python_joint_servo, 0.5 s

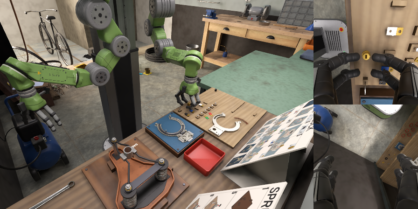R joints 92 -31 66 82 110 159 -12, 69 -525 845, 0 0 -100, 87 50 0, 126, tips 18 -74 147, 18 74 147, -18 74 147, -18 -74 147. L joints -20 -41 90 53 134 128 -26, 405 78 820, 0 0 -100, 100 -1 0, 21, tips 18 18 130, 18 -18 131, -18 -19 130, -18 18 130. Torso joints 667. Base. Camera 838 -564 1365, -59 57 -58, 69 72 1
right.servo_j([1.605, -0.546, 1.155, 1.428, 1.922, 2.777, -0.206])
right.gripper.move(0.126)
right.move_thumb(0.018, -0.074, 0.147)
right.move_index(0.018, 0.074, 0.147)
right.move_middle(-0.018, 0.074, 0.147)
right.move_ring(-0.018, -0.074, 0.147)
left.servo_j([-0.351, -0.714, 1.569, 0.929, 2.339, 2.239, -0.460])
left.gripper.move(0.021)
left.move_thumb(0.018, 0.018, 0.130)
left.move_index(0.018, -0.018, 0.131)
left.move_middle(-0.018, -0.019, 0.130)
left.move_ring(-0.018, 0.018, 0.130)
torso.move(0.667)
base.move(0.000, 0.000, 0.000)

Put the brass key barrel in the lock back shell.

left.servo_j([-0.350, -0.714, 1.562, 0.931, 2.344, 2.232, -0.457])
left.gripper.move(0.010)
left.move_thumb(0.018, 0.012, 0.130)
left.move_index(0.018, -0.013, 0.131)
left.move_middle(-0.018, -0.014, 0.130)
left.move_ring(-0.018, 0.013, 0.130)
